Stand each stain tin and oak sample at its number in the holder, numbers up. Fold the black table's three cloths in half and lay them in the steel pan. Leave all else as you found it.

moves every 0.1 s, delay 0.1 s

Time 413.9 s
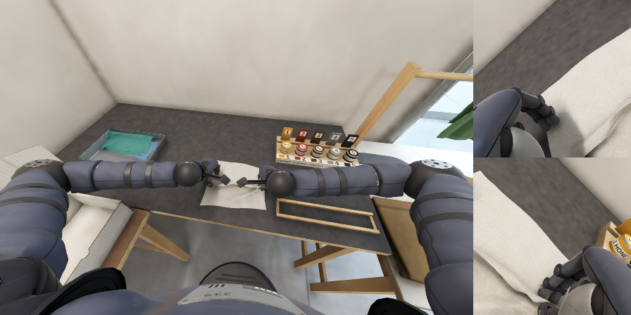C550 R525640333500600502503498600003t516534624i524552625m506552626r490540565l479539558e603573296 L476639341502600505478505403044t515483625i523424625m506424625r490459566l478461559e390577301 E505550

L502501504
L501500505
L501501506
L501501506t501498500
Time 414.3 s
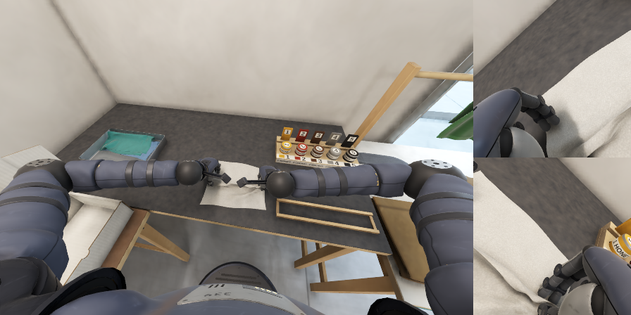C550 R525640333500600502503498600003t516534624i524552625m506552626r490540565l479539558e603573297 L476639343502600505478505403047t514485625i523424625m506424625r490459566l478461559e391577302 E505550

L501501505t501496499
L501501505
L502501506501500500500t501495499
L502501506t501496500
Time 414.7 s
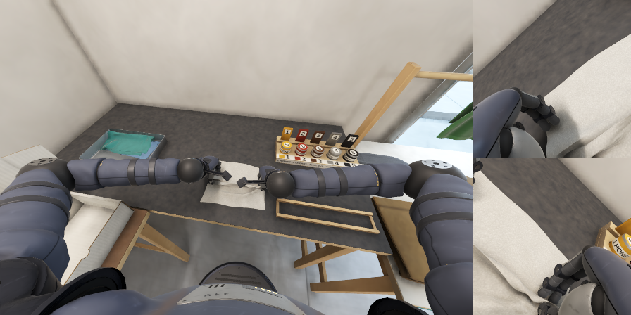C550 R525640333500600502503498600003t516534624i524552625m506552626r490540565l479539558e603573297 L477639346501600505478506403045t515483624i523424625m506424625r490459566l478461559e392577302 E505550

L501500505
L501501505t501495500
L501501505t500496500
L501501504
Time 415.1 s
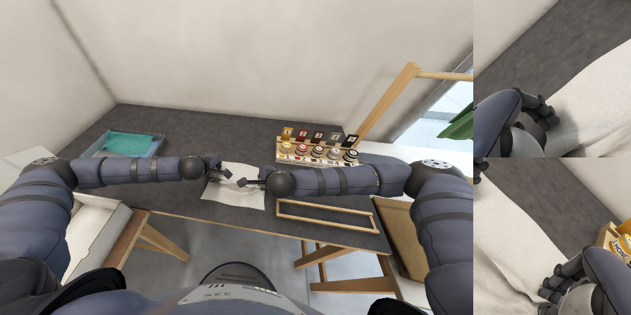C550 R525640333500600502503498600003t516534624i524552625m506552626r490540565l479539558e603573297 L477639348501600505478506403044t515483624i523424625m506424625r490459566l478461559e393577303 E505550

hold
hold
hold
Ri499500500m500500499 L499501499i500501500m500501500
R500500500t499498501i500505501m500505500l500500501 L499501498500500500500t501492499i500504499m500503499r500500498l501499499
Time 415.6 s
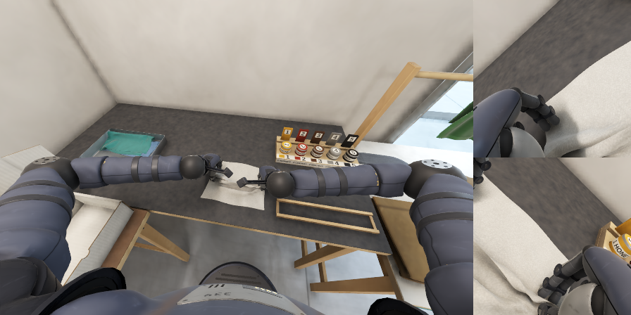C550 R525640333500600502503498600003t516534624i524552625m506552625r490540565l479539558e603573297 L477639348501600506478506403044t515482624i523424625m506424625r490459566l478461559e393577303 E505550

Rt499496500i500510500m500510500r500500501 L499501498499500500500t500495500i500505500m500505500r500501500l501500500
Rt500504500i500502500m500498500 L499501498t500495500i500505500
Rt500505500i500494500 L500500498499500501500t500496500i500504500m500504500r500500501l500500501
Ri500494500m500494500 L500501497t500496500i500505500m500504500
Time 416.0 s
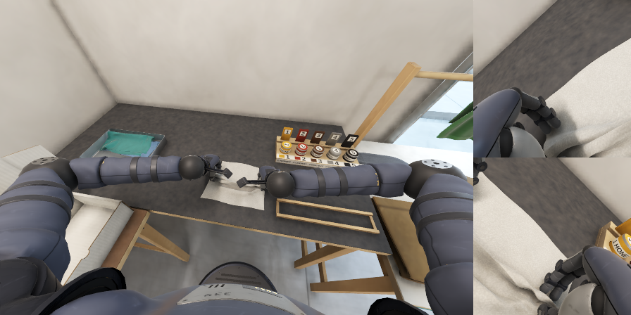C550 R525640333500600502503498600006t515534625i524556626m507554626r490540566l478539559e603573297 L477639347501600504478504403034t515478624i523430625m506429625r490460566l479461559e393577303 E505550

Rt500506500i499492499m500494500 L500501498t500496500i500504500m500504500
Rt500507500i499492498m500494500 L499501498t500496500i500504500m500504500
Rt500506498m499497498 L499501498499500500500t500496500i500504500m500504500
Rt501515495i498491497m499493496r500501498l500500499 L499501497t500496500i500504500m500504500
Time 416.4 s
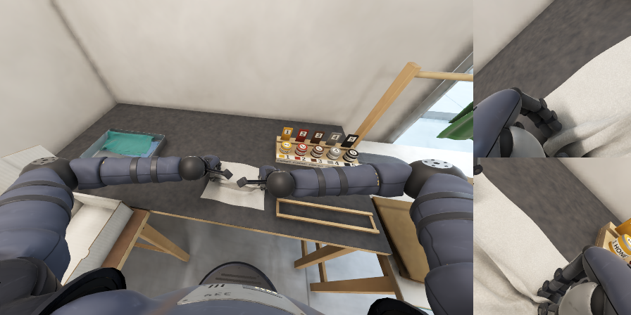C550 R525639333500600502503498600001t515535626i525551626m507551627r490540566l478539559e603573297 L477639346501600503478503403024t515473624i523435625m506434625r490460566l479461560e393577303 E505550

Rt502522492i496488495m498490494r500500497l501500497 L499500498499500500500t500496500i500504500m500504500
Rt502524491i495487495m499489494 L499501498t500496500i500503500m500504500
Rr500500497 Lt499500500i501500500m500500501
Rr500500497l501500498 Lt500493498i500504499m500503499r500500499l500500499
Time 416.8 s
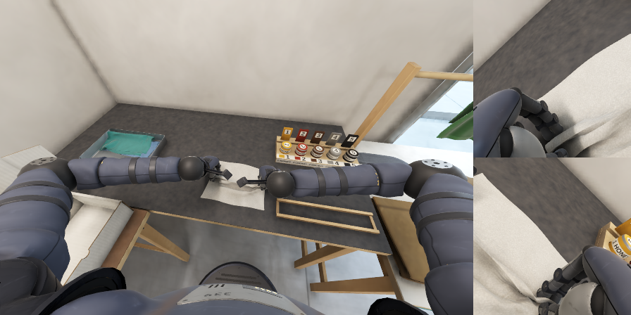C550 R525639333500600502503498600000t515536625i524550626m507551626r490540563l479539557e603573297 L477639345501600502478502403016t516469624i524438625m506438625r490460566l479461560e392577303 E505550

Rl500500498 Lt501486496i499507498m500506498r500500497l500500497
Rr500500497l500500498 Lt501482494i498509497m499509496l501500497
Rl500500498 L501500500i499507498r500500497
Rr500501497l500501498 Lr500500497l501499498
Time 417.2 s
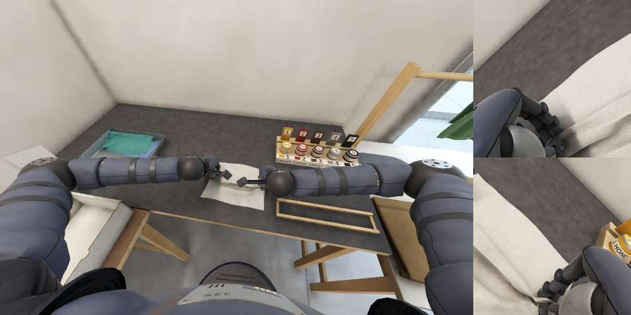C550 R525639333500600502503498600000t515536625i524550626m508550626r490540559l479539554e603573297 L477640345501600502478502403000t516458621i523443624m506444622r490460563l479461557e392577302 E505550

Rl500501498 Ll501500498
Rl500501498 Lt500492497i499506498m500503499r500500497l500500498
Rr499501498 Lm500504499r500500497l500500498
Rl500501499 Lt501491497l500500498
Rr500501499 Li499506498r500499497l500499498
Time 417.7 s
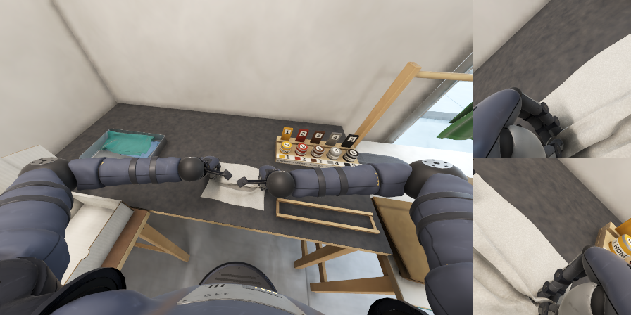C550 R525639333500600502503498600000t515536625i524550626m508550626r490541557l478541552e603573297 L477640345501600502478502403000t516458621i523444624m505445623r490460560l479460554e392577303 E505550

Rr500502499 L500499500i499507498l500499498
R501499500 L500497500m500504499
R500495500 L500494500t501490497r499499499l500499499
R500491500 L500490500i499507498m500504499
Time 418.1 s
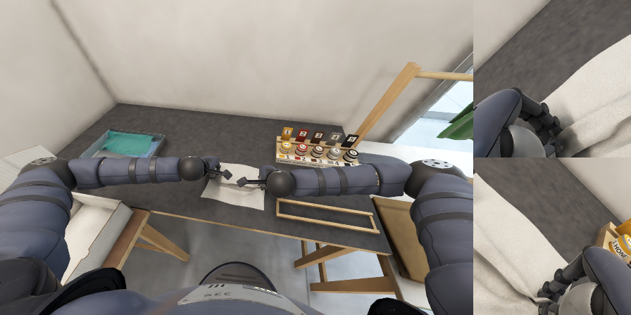C550 R526639333500600502503498600000t515536625i524550626m508550626r490543556l478542551e604572297 L477639345501600502478502403000t516458622i523444624m506445623r490459557l479459552e392577303 E505550

R499487500 L500487500i499508497m500505498r500499499l500499499
R499486500 L500486500t500489496r500499499
R499486500 L501486500i498509497
R500489500 L501489500m500505498r500499499
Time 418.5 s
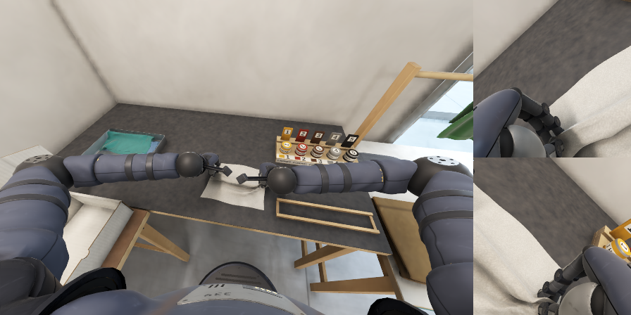C550 R525634333500600502503498600000t515536625i524550626m508551626r490543556l478542551e604570297 L477633345501600502478502403000t517458622i524444625m506446623r490458556l478458551e392574303 E505550

R500493500 L500492500
R499496500 L500496499t501488495
Li498509497m500506498
hold
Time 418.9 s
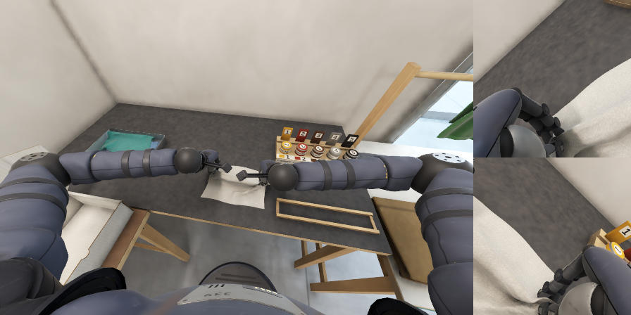C550 R525631333500600502503498600000t515536625i524550626m508551626r490543556l478542551e604569297 L477630344501600502478502403000t516458623i524444625m506446624r490457556l478458551e391574303 E505550

hold
Lt501487495
Li498509497
L500500501
L501502502e501497502
L501503504t501486494i498509496m499506497
L502504505
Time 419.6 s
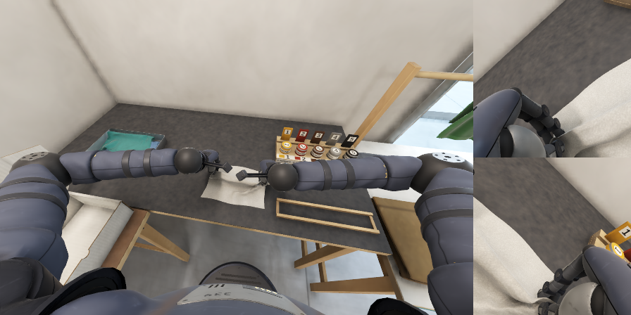C550 R525631333500600502503498600000t515536625i524550626m508551626r490543556l478542551e604569297 L477631345500600502478502403000t516459623i523445625m506447624r490457556l478458551e392573304 E505550

L502505505
L502504504
L501504504t501486495
Lt500491497i499506498m500503499r500501502l500501501
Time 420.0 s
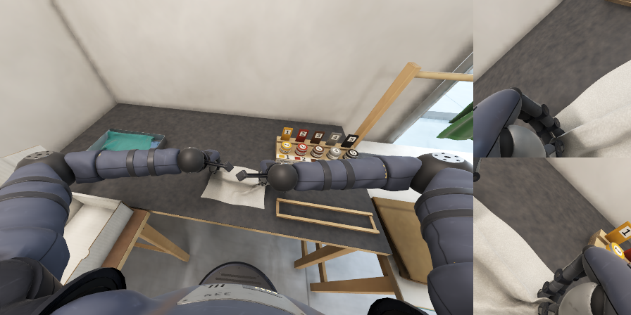C550 R525631333500600502503498600000t515536625i524550626m508551626r490543556l478542551e604569297 L478633347501600502478502403000t516459623i523445625m506447624r490457556l478458551e393574304 E505550

Lt499500500i500500499m500497500r500502507l501502505
Lt499507501i500496500m501493501r500502506l501502508
Lt499508501i500495500m501493501
Lt499508501r500500502
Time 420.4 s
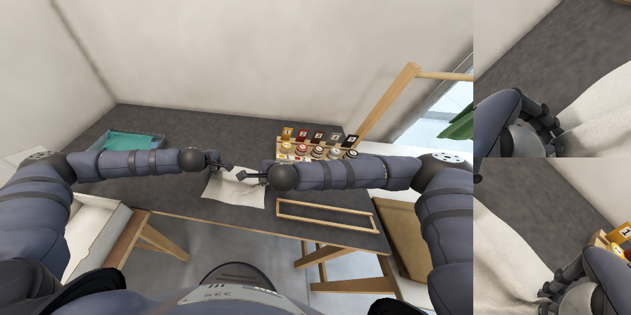C550 R525631333500600502503498600000t515536625i524550626m508551626r490543556l478542551e604569297 L478633348501600502478502403004t515462623i523443625m506443624r490459562l479461557e393574304 E505550

Lt500506501i501495501m500495501r500500502l500500502
Li500497500
Lr500500502
Li500499500r500500502
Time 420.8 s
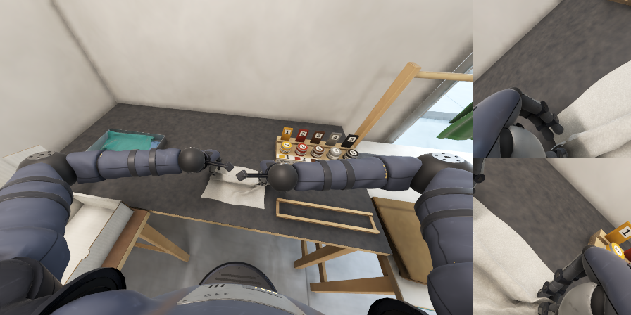C550 R525631333500600502503498600000t515536625i524550626m508551626r490543556l478542551e604569297 L478633348501600502478502403017t515469625i523438625m506437626r490459564l479461559e393574304 E505550

Lt500503500i500497500m500497500
L500500499i500496500
L499501498t500503500i500497500
L499501497t500505500i500496500m500496500
L499501497t500503500
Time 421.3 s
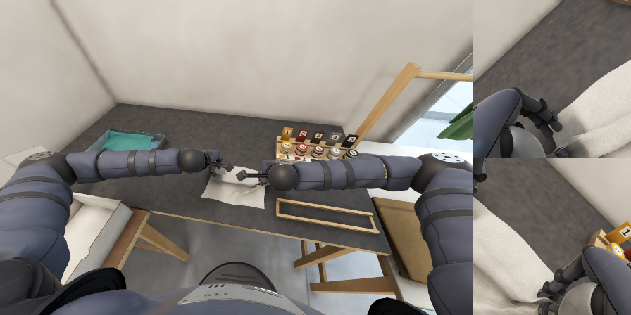C550 R525631333500600502503498600000t515536625i524550626m508551626r490543556l478542551e604569297 L478634347501600502478502403024t515472625i523434625m507434626r490459565l479461560e393574304 E505550

L499501497t500506500i500494500m500494500
L499501497t500503500i500497500m500498500
L499501497t500507500i500494500m500494500
L499501497t500503500i500498500m500498500
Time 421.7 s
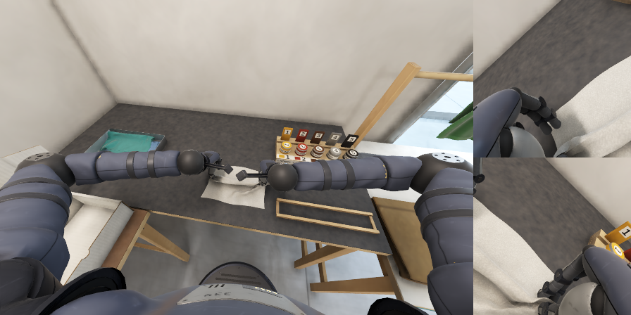C550 R525631333500600502503498600000t515536625i524550626m508551626r490543556l478542551e604569297 L477634346501600502478502403034t515478625i523429625m507429626r490459566l479461560e392575304 E505550

L500501497t500507500i500493500m500493500
L500502497t500502500i500498500m500498500
L499502497t500507500i500493500m500493500
L499501497t500502500i500498500m500498500
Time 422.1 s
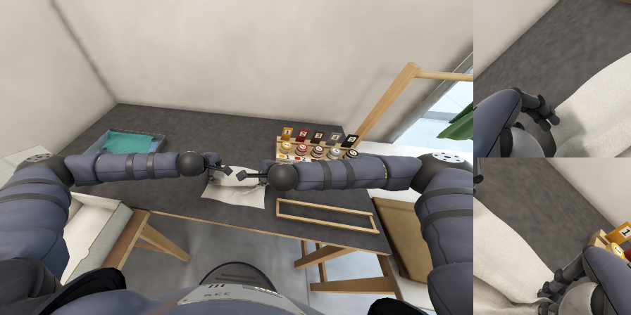C550 R525631333500600502503498600000t515536625i524550626m508551626r490543556l478542551e604569297 L477635345501600502478502403045t515483625i524423625m507423626r490459566l479461560e392575303 E505550

L499501497t500506500i500494500m500495500
L499501497
L499501497i500497500
L499501497
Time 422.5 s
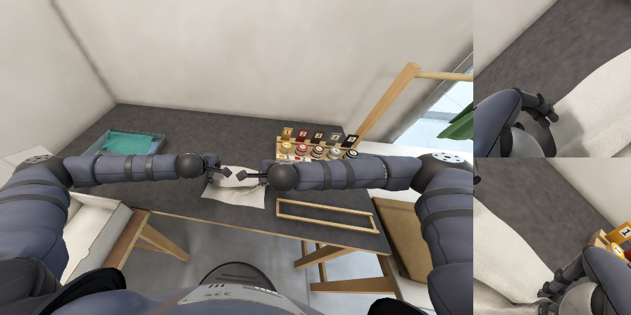C550 R525631333500600502503498600000t515536625i524550626m508551626r490543556l478542551e604569297 L476635343501600502478502403056t514489625i524417625m507418626r490459566l479461560e391575302 E505550

hold
L500500499
hold
hold
L501499495
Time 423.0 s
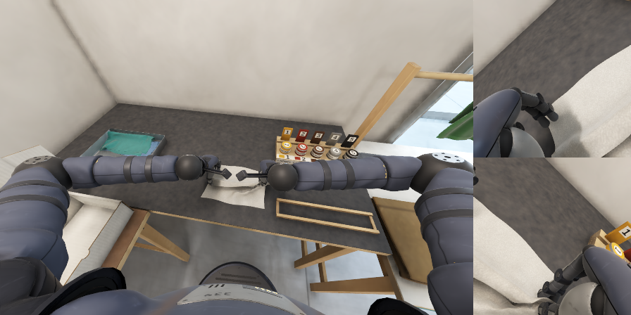C550 R525631333500600502503498600000t515536625i524550626m508551626r490543556l478542551e604569297 L476636343501600502478502403057t515489625i524417625m507418626r490459566l479461560e391576302 E505550

L502498491
L502500489
L502504490
L502507493
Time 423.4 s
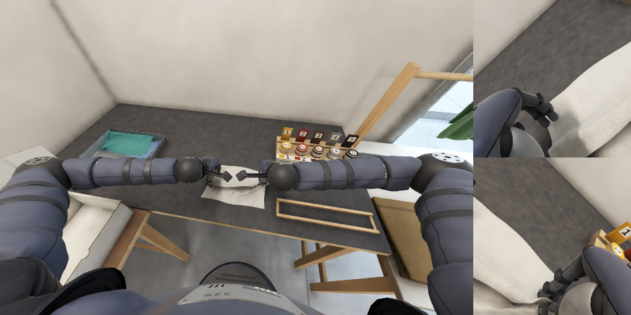C550 R525631333500600502503498600000t515536625i524550626m508551626r490543556l478542551e604569297 L477635339501600502478503403057t515489625i524417625m507418626r490459566l479461560e391577302 E505550

L502508496
L501507499
L501506501
L501504502
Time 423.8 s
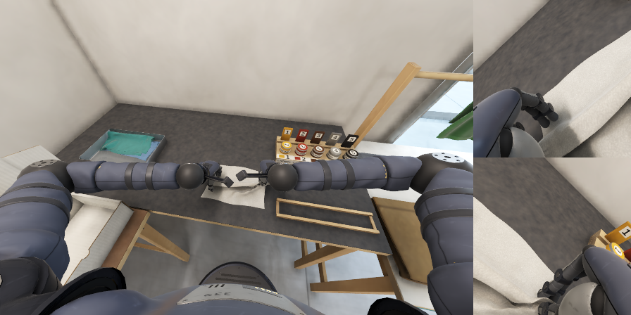C550 R525631333500600502503498600000t515536625i524550626m508551626r490543556l478542551e604569297 L477639338500600502478502403057t515489625i524417625m507418626r490459566l479461560e392579301 E505550

L501502502
L501500504
L501500505
L501500506e503496504
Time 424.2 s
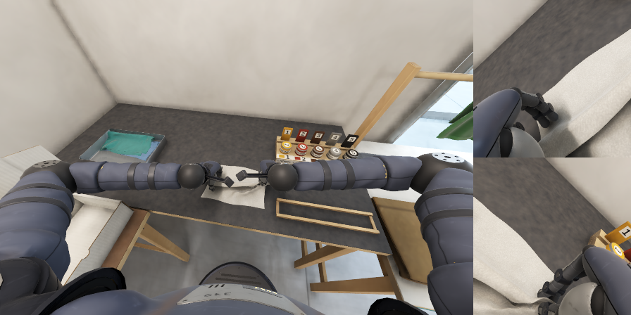C550 R525631333500600502503498600000t515536625i524550626m508551626r490543556l478542551e604569297 L478639339501600502478502403057t515489625i524417625m507418626r490459566l479461560e393579302 E505550

L501500506
L501499506
L501499505
L501500504
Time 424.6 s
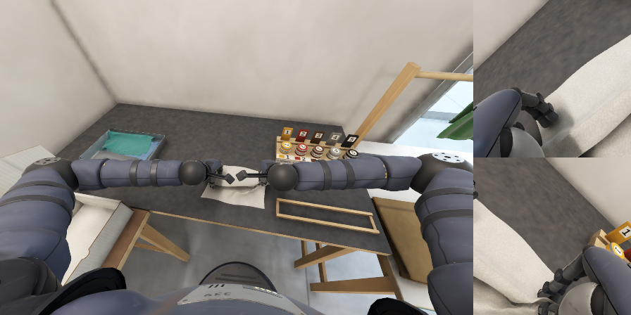C550 R525631333500600502503498600000t515536625i524550626m508551626r490543556l478542551e604569297 L478639342501600502478502403057t515489625i524417625m507418626r490459566l479461560e393578303 E505550

L501500504
hold
hold
hold
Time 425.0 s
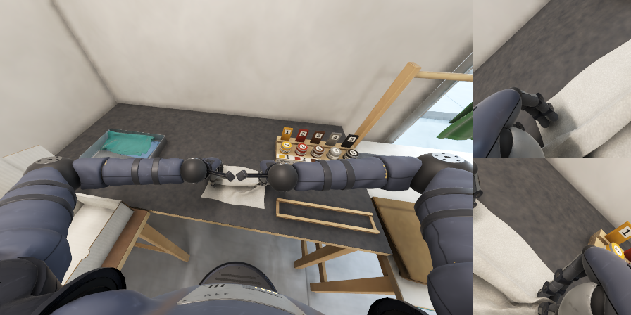C550 R525631333500600502503498600000t515536625i524550626m508551626r490543556l478542551e604569297 L479639343501600502478502403057t515489625i524417625m507418626r490459566l479461560e394578304 E505550

L500499501
L501498501
L501496502
L501495502
L500495502
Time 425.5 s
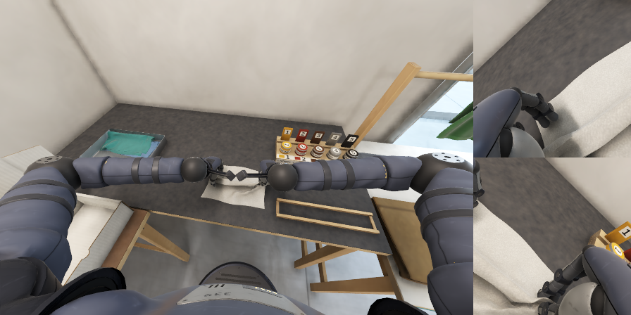C550 R525631333500600502503498600000t515536625i524550626m508551626r490543556l478542551e604569297 L479638344501600502478502403057t515489625i524417625m507418626r490459566l479461560e394577304 E505550

L500496502
L500496502
L501496503
L501496503
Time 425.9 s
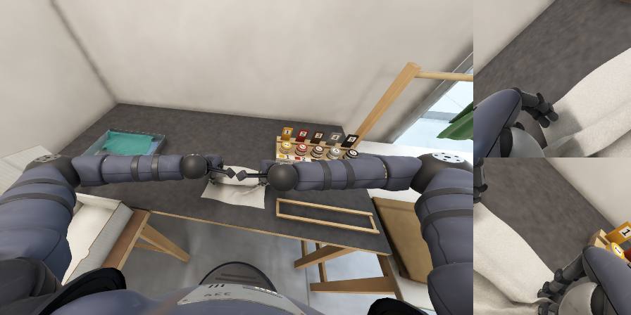C550 R525631333500600502503498600000t515536625i524550626m508551626r490543556l478542551e604569297 L479636345501600502478502403057t515489625i524417625m507418626r490459566l479461560e394576304 E505550

L501497504
L501498504
L501499504
L501499503
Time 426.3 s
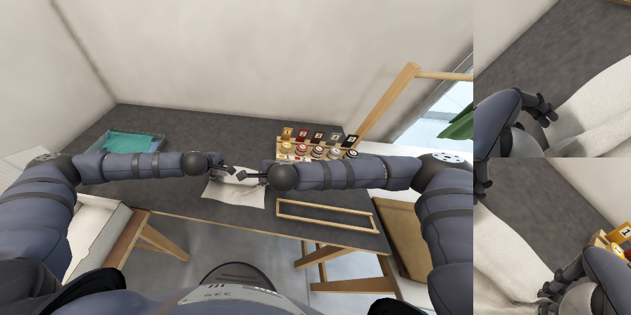C550 R525631333500600502503498600000t515536625i524550626m508551626r490543556l478542551e604569297 L480635346501600502478502403057t515489625i524417625m507418626r490459566l479461560e395576305 E505550

L501500503
hold
hold
hold
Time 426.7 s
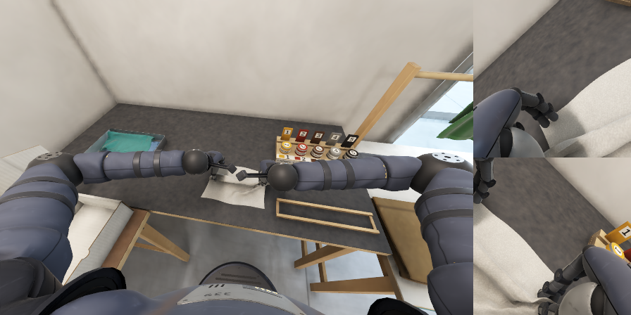C550 R525631333500600502503498600000t515536625i524550626m508551626r490543556l478542551e604569297 L480635347501600502478502403057t515489625i524417625m507418626r490459566l479461560e395576305 E505550

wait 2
L499500497t501497500i500501500m500502499
L498501495501499500500t501492499i500504500m500504499r500500499l500500498
L498502494t500498500i500501500m500501500r500500501l500501500
L499502494500500500500t500493500i500504500m500504500r500500499l500500499
L499503495t499500500m500502500r500500501l500500501
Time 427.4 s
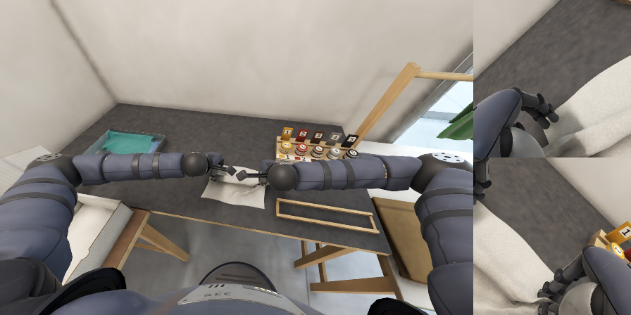C550 R525631333500600502503498600000t515536625i524550626m508551626r490543556l478542551e604569297 L479636345501600503479503402050t515485624i524419625m507420625r490459566l478461559e394577304 E505550

L499504496t500496500r499500500
L499505496t500501500i500502500m500501500r500500501
L500506497t500495500i500502500m500502500r500500499l501500500
L500505498t500501500i500501500m499500500r500500501
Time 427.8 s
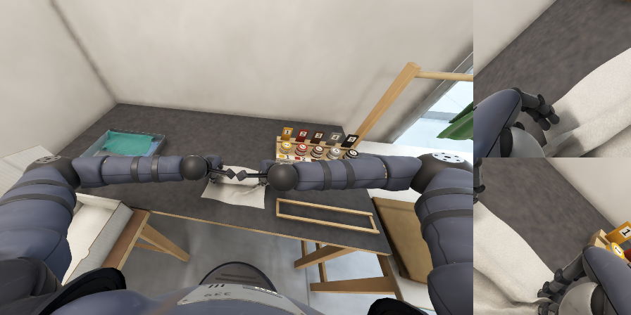C550 R525631333500600502503498600000t515536625i524550626m508551626r490543556l478542551e604569297 L479638344501600503479503402045t515482624i524423625m507423625r490459566l478461559e394578303 E505550

L500504499i500501500m500501500
L500503499t500502500r500500501
L500502499
hold
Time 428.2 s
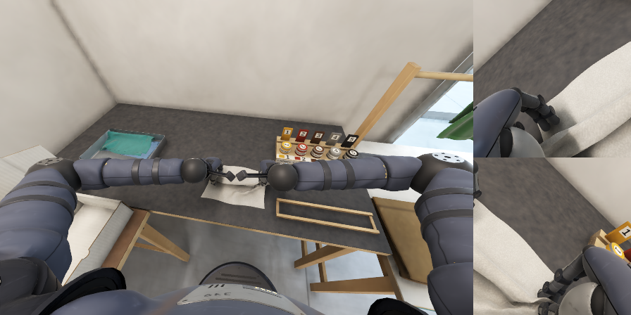C550 R525631333500600502503498600000t515536625i524550626m508551626r490543556l478542551e604569297 L479640343501600503478503402044t515483624i524424626m506424625r490460566l479461559e394579303 E505550

hold
L500500500499500500500
L500501501496500501500
L500501502493501502500
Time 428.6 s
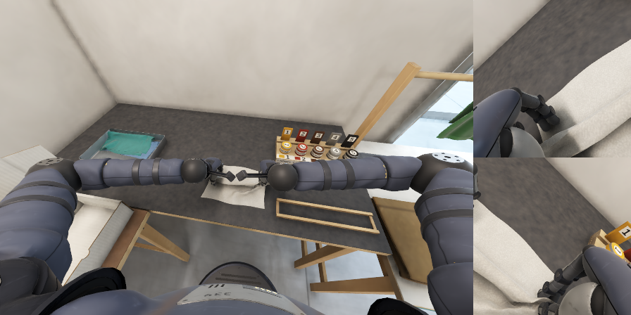C550 R525631333500600502503498600000t515536625i524550626m508551626r490543556l478542551e604569298 L479640343500600500478500402044t515483624i523424626m507424625r490459566l479461559e394578304 E505550

L500502501
L500502500498500500500
hold
hold
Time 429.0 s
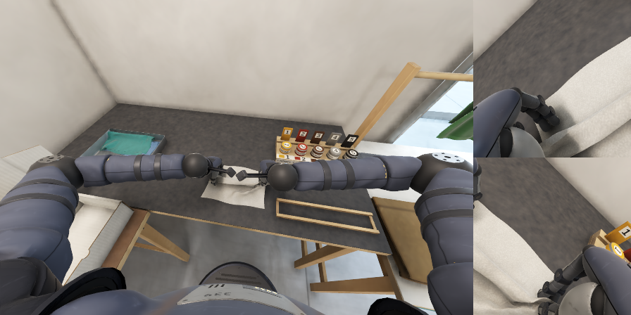C550 R525631333500600502503498600000t515536625i524550626m508551626r490543556l478542551e604569298 L479640344499600496478496403044t515483624i523424625m506424625r490459566l479461559e395578305 E505550

L500503499
Lt500501500i501498500m500498501
L500503500
L500502501i501497500m500497501
L500502502
L501503503t500501500i501496500m500496501
L501502503m499495501
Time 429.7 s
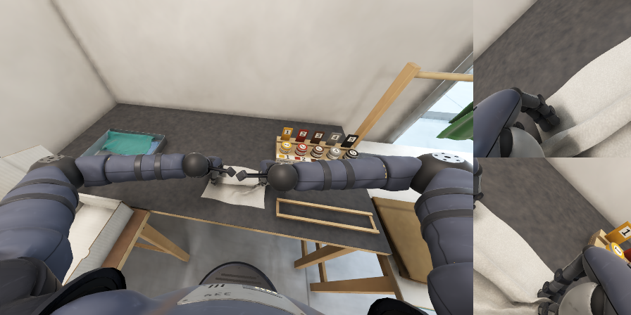C550 R525631333500600502503498600000t515536625i524550626m508551626r490543556l478542551e604569298 L479640344499600496478496403044t515483624i524424625m506425625r490459566l479461559e395578305 E505550

L500502503t500502500i500494501m499493501
L500502503m500493501
L500502503i500494501m500492501
L500502504m500493501
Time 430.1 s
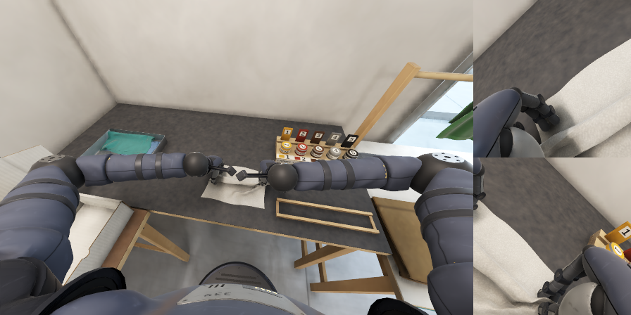C550 R525631333500600502503498600000t515536625i524550626m508551626r490543556l478542551e604569298 L479640345499600496478496403048t515485624i524423625m506422625r490459566l479461559e395578305 E505550

L500503504t500501500i500493500m500493501
L500503504i500493500
L500503504t500502500i500492500
L501502504m501494501
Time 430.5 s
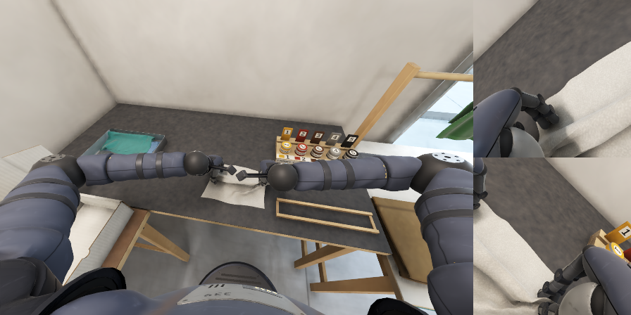C550 R525631333500600502503498600000t515536625i524550626m508551626r490543556l478542551e604569298 L479640346499600496478496403051t514486624i524420625m506420625r490459566l479461559e396578306 E505550

L501502504i501493500m501493501
hold
L500502503t501501500m500493501
L501502504i500497500
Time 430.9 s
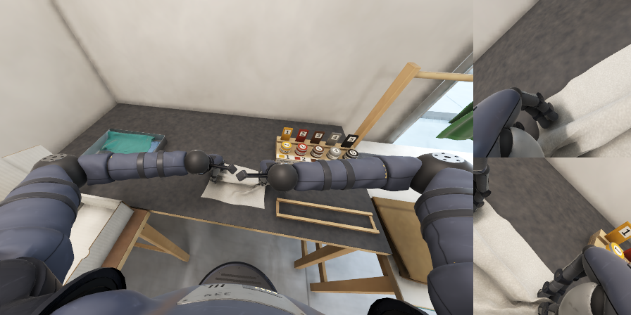C550 R525631333500600502503498600000t515536625i524550626m508551626r490543556l478542551e604569298 L480640347499600496478496403055t514487624i524416625m507419625r490459566l479461559e396578306 E505550

L501503504t500502500m500493501
hold
L500502503t500501500i500499500
hold
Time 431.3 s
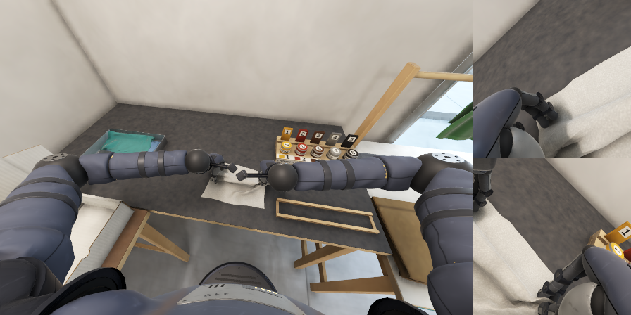C550 R525631333500600502503498600000t515536625i524550626m508551626r490543556l478542551e604569298 L480640348499600496478496403057t515489624i524415625m506418625r490459566l479461559e397578306 E505550

Li499500500
hold
Li500501500
Lm500493501
L500502501502500500500
L500501500504500500500i500501500
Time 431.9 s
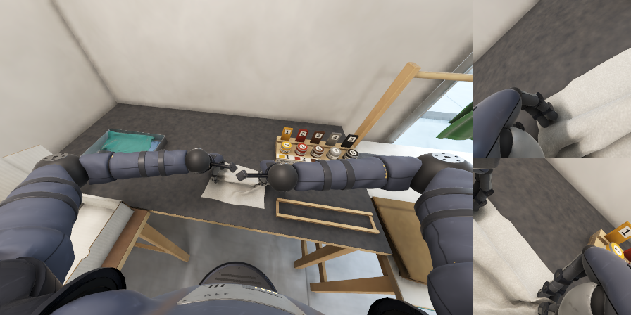C550 R525631333500600502503498600000t515536625i524550626m508551626r490543556l478542551e604569298 L480640348499600497478496403058t515489624i524416625m506416625r490459566l479461559e397578306 E505550

L499501499505500499500i500501500
L499501498504500499500
L500501498502500499500t500496500i500502500m500502499r500500499
L500502499t500491499i500504500m500507499r500500497l500500498
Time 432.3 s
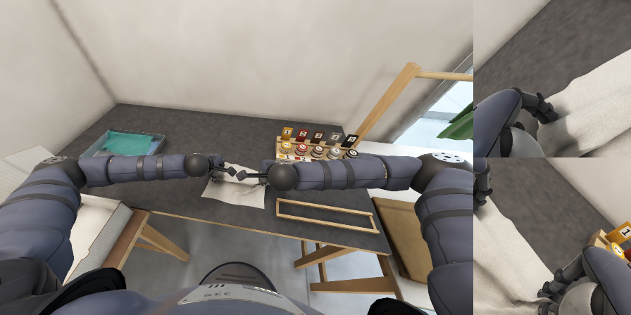C550 R525631333500600502503498600000t515536625i524550626m508551626r490543556l478542551e604569297 L480640347500600503478503403060t515488624i524417625m506411626r490459566l479461559e396579304 E505550

L500502499501500500500t501484498i499507499m500510498
L499502499t502480497i499509499m500510498r500500497l500500497
Lt502481497i499509499m500509499r500500497
L500501500t500510501i501497501m500500501r500500502l500500502
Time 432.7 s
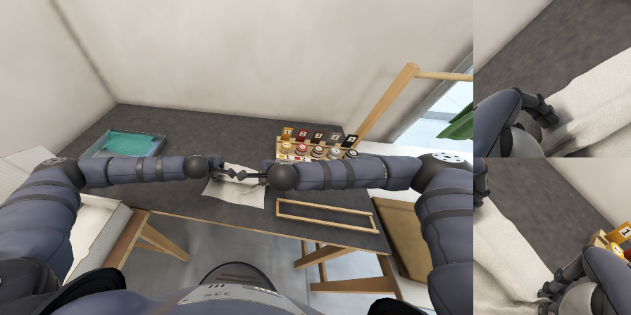C550 R525631333500600502503498600000t515536625i524550626m508551626r490543556l478542551e604569298 L480640347500600503478503403035t516474623i523425624m506422624r490460563l479461557e395579304 E505550

L500500499t499519503i501494501r500500502l500500502
Lt499518502i501493501
Lt499513501r500500502l500500502
L500500500t499510500
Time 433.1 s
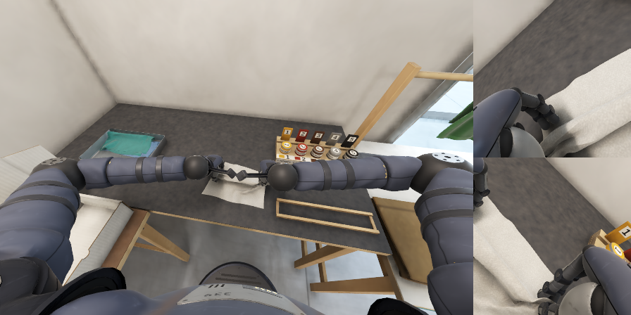C550 R525631333500600502503498600000t515536625i524550625m508551626r490543556l478542551e604569297 L480640347501600504478504403047t515483624i524421626m506421625r490460565l479461558e395579304 E505550

Lt500508500
Lt500506500
hold
hold
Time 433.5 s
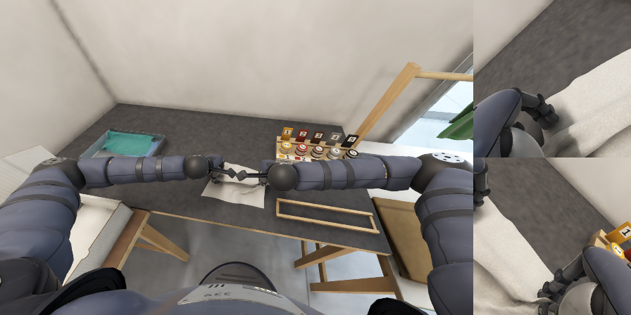C550 R525631333500600502503498600000t515536625i524550625m508551626r490543556l478542551e604569297 L480640347500600504478504403055t515490625i524420626m506421625r490460566l478461560e395579304 E505550

Lt500501501
Li500501500
Lt501496500i500502500m500501500l500500499
L499500499499500500500t500501500i500501500
L499500499498500500500t500497500i500502500
L500499499t500496500i500503500m500503501l501500500
L500499499
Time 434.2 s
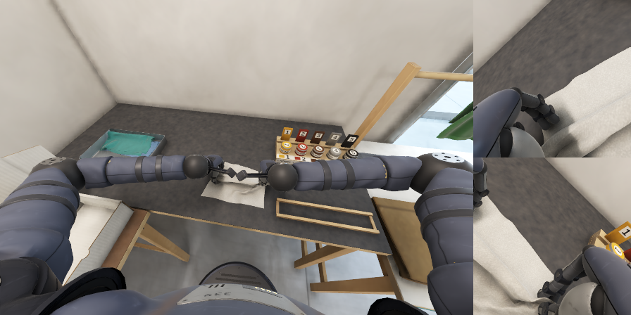C550 R525631333500600502503498600000t515536625i524550625m508551626r490543556l478542551e604569297 L479640347500600502478502403051t515488625i524422626m506422625r490460566l478461559e395579304 E505550

L500500498t500495500i500503500m500504500
L499500498t500495500i500502500
Lt500497499i500503499m500503499
L500500499i500502500m500501500
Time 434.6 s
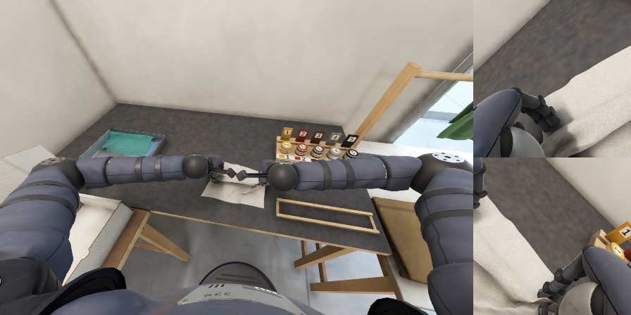C550 R525631333500600502503498600000t515536625i524550625m508551626r490543556l478542551e604569297 L479640346500600502478502403042t515482625i524426626m506426625r490460566l479461559e395579304 E505550

L500500498t500497500m500501500
Lt500492499i500503500m500503499r500500498l500500499
L499500499t501485498i499507499m500507498r500500497l500500497
L499500498t501481496i499510498m500509498
